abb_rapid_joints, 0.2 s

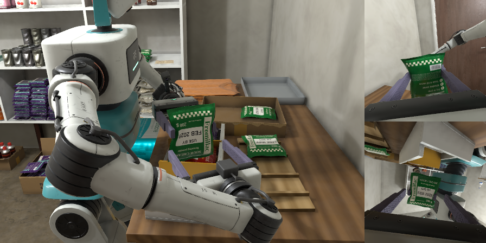R joints 84 73 -112 84 -3 98 61, 329 -262 191, -34 94 0, -94 -34 0, 128. L joints 38 21 -77 132 -2 -35 -135, 313 -189 216, 35 -94 -4, -94 -35 3, 100. Torso joints 350. Base. Camera 307 -918 560, -2 91 -40, 100 1 -3
T_ROB_R: MoveAbsJ [83.6,73.5,-112.2,84.0,-3.5,98.4,61.1], vmax, fine, tool0;
T_ROB_R: g_MoveTo 128.0;
T_ROB_L: MoveAbsJ [37.9,21.3,-76.9,131.9,-2.3,-35.5,-135.0], vmax, fine, tool0;
T_ROB_L: g_MoveTo 100.3;
Set_torso [349.6];
Set_base [0.0,0.0,0.0];

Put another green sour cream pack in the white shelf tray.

T_ROB_R: MoveAbsJ [83.5,73.4,-112.2,84.0,-3.4,98.3,61.1], vmax, fine, tool0;
T_ROB_L: MoveAbsJ [35.8,19.3,-77.1,130.3,-6.2,-33.7,-135.5], vmax, fine, tool0;
T_ROB_L: g_MoveTo 98.1;
Set_base [-0.1,0.0,0.0];
